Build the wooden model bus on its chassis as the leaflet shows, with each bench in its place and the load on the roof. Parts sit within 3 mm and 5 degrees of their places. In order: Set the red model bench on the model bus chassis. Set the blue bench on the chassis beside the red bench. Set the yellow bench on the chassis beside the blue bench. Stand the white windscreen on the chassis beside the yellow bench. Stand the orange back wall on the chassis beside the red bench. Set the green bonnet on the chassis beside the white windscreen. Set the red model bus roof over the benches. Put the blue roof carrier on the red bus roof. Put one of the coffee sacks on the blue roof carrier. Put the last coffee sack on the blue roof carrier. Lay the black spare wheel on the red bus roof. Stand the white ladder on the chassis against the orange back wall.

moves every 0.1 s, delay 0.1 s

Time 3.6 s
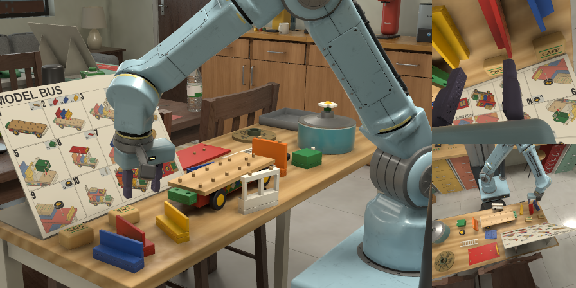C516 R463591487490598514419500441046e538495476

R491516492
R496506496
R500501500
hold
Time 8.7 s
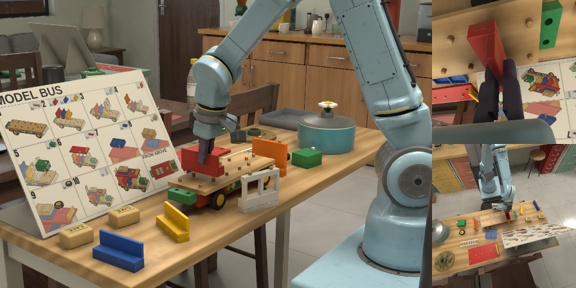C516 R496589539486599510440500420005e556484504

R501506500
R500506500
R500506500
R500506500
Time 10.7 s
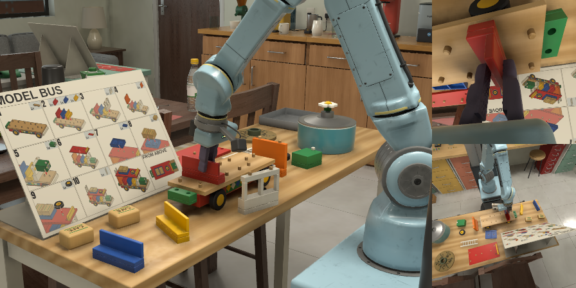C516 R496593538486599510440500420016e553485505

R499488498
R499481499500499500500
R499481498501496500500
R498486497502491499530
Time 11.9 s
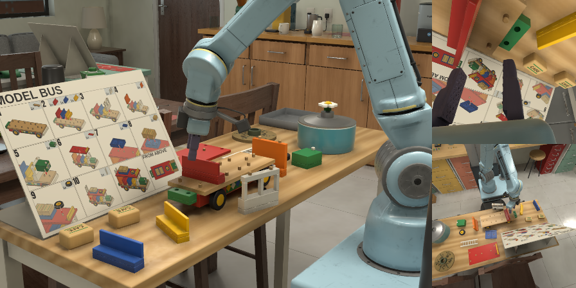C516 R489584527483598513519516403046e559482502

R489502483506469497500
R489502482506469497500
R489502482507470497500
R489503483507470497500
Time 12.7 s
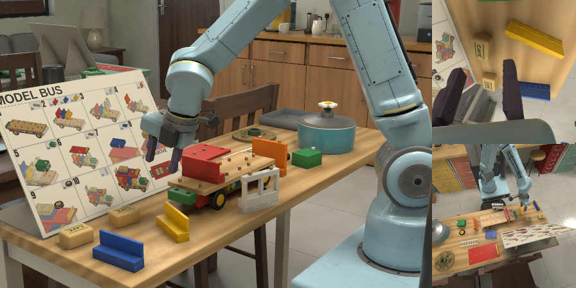C516 R480586512479596516586526457046e554484501

R487505481508470497500
R487504481508471496500
R488505480508471496500
R488506480508470496500
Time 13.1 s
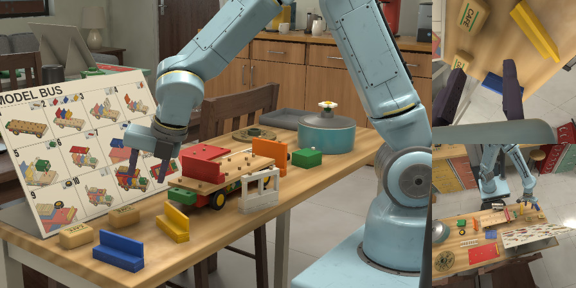C516 R474588504477596517597523503046e550486500

R487507480508470496500
R486508480509470496500e486507492
R486508478509470496500
R486509477509470496500
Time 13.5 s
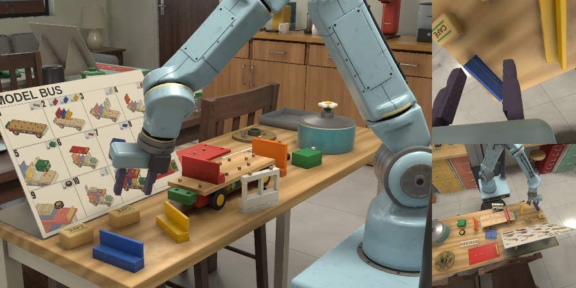C516 R468591495474595518586514549046e544489498

R487511479509472496500
R487512479508474496500
R488512481506482497500
R491510487503491499500
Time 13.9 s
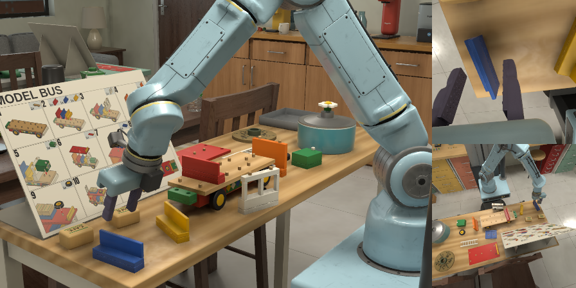C516 R462596485472594519559501581046e535494494

R496506493501496500500
R499502498
hold
hold
R497503495500500500491
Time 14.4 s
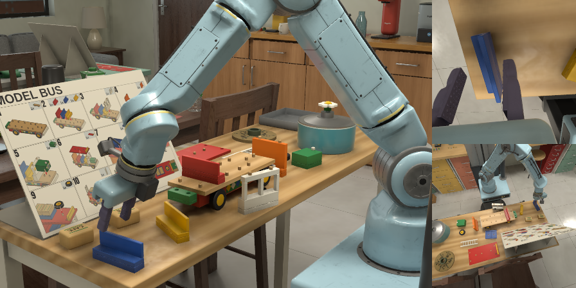C516 R461598483472594519556500583046e534495493

R494507491500501500476
R494514491
R497519495500500500484
R498519498
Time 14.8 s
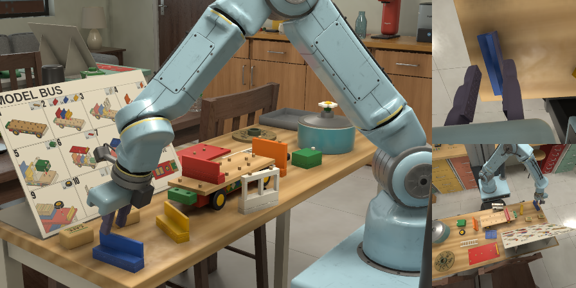C516 R459601480472594519557500582022e530498491

R499517499500500500495
R499509498
R499503497
hold
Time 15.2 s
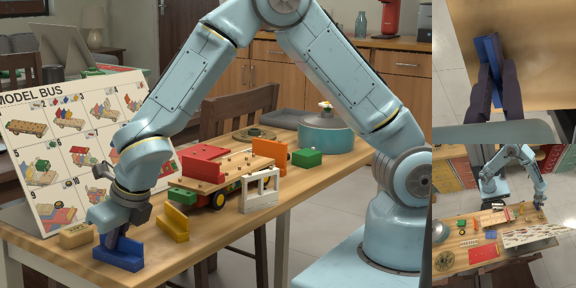C516 R459608479472594520556500583012e527501489

R499500500
R499500500500500500487
R500500500
hold
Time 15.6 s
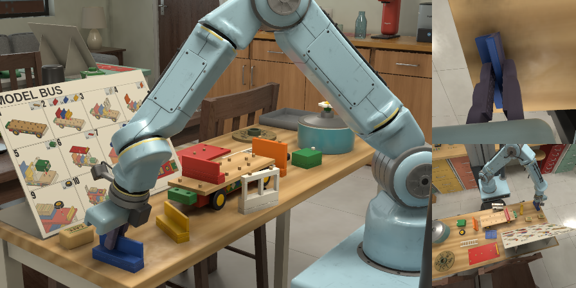C516 R458608479472594520556500583006e526501489

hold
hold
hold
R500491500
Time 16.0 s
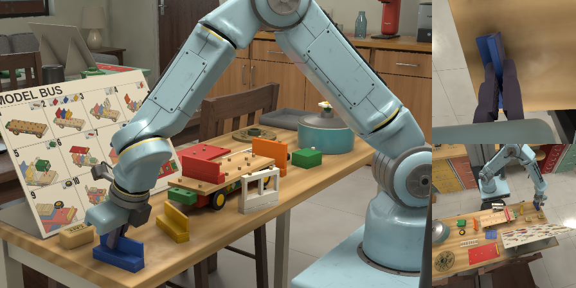C516 R458608479472594520556500583005e526501489

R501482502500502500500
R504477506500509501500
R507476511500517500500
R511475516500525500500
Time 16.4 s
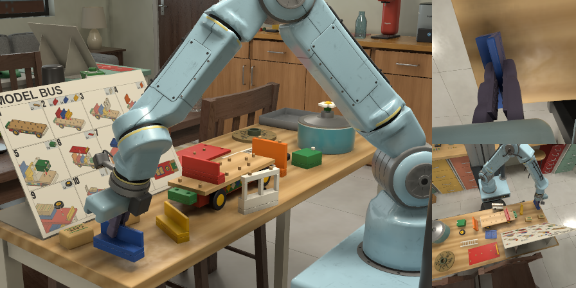C516 R459600481473594522564500577007e531497490

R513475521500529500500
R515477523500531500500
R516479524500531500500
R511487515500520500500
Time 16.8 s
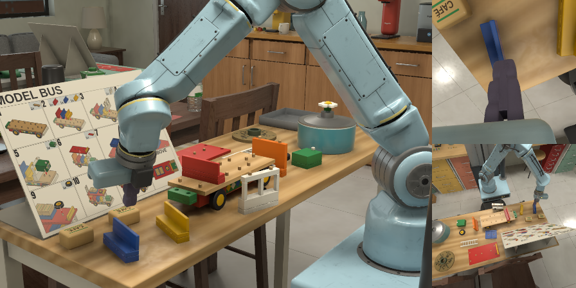C516 R464591488483594530588500548000e536494490

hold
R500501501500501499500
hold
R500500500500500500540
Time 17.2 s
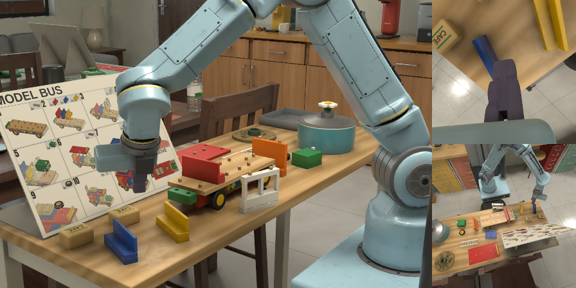C516 R467588492489594532595500531000e538492491

R499497499500498500540
R497493499500494500540
R495502499500490500535
R493520498500485500500
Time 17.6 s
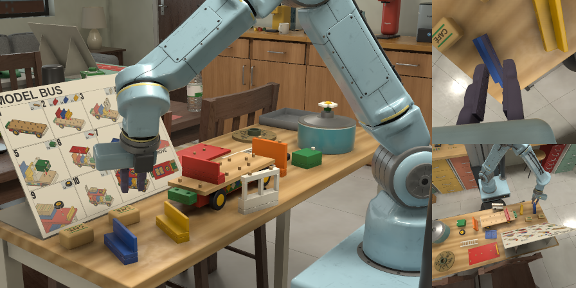C516 R467586492488594532594500535025e539492491

R494529498500486500500
R496526499500492500500
R498516499
hold
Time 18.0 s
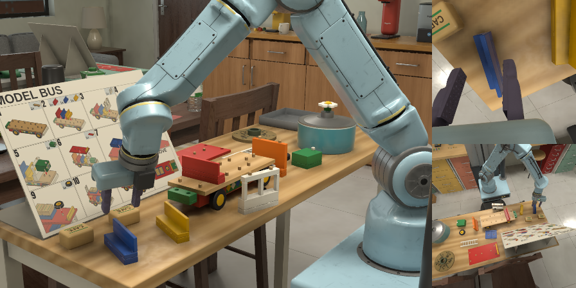C516 R464597491483594529586500551046e533496492

hold
hold
hold
R495504497500499500490
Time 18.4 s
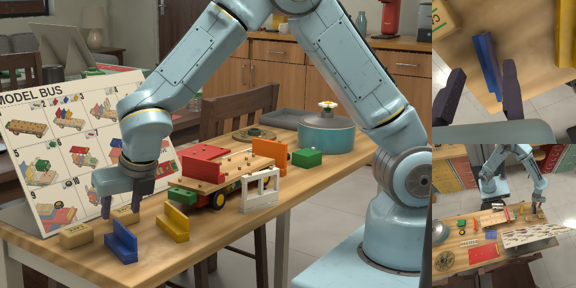C516 R464598491483594529586500551046e533496492

R491508495500499500476
R492515495
R496520497500500501478
R498520498
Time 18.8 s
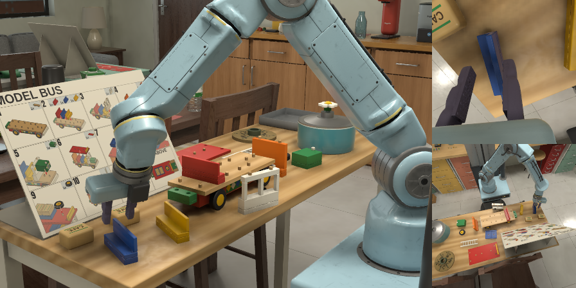C516 R461601490483594529586500551027e530498491

R499517499501500500495
R498509499
R497503498500500500500
hold
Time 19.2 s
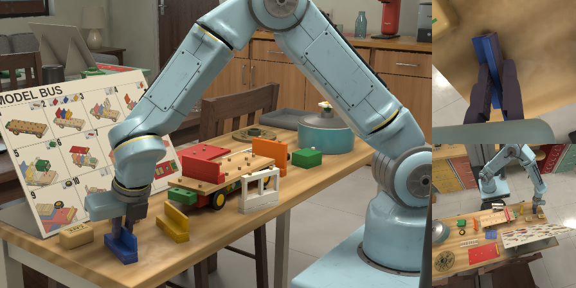C516 R460608489482594530586500551013e526502489

hold
R500500500500500500487
hold
hold
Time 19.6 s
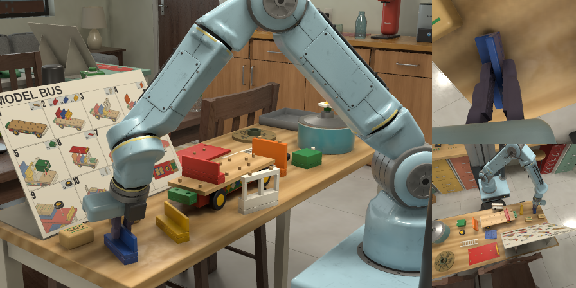C516 R460608489482594530586500551006e526502489

hold
hold
hold
R500491500
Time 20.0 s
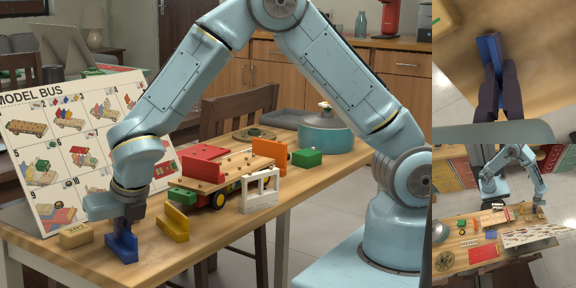C516 R460608489482594530586500551005e526502489

R501481501500502500500
R504469506500509500500
R508463512500518500500
R513462518500525500500
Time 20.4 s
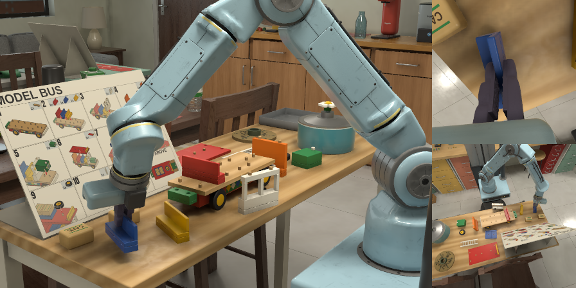C516 R461598491485594531590500543005e531497490

R516468521500530500500
R518474523500532500500
R519477524500532499500
R520480525500531499500
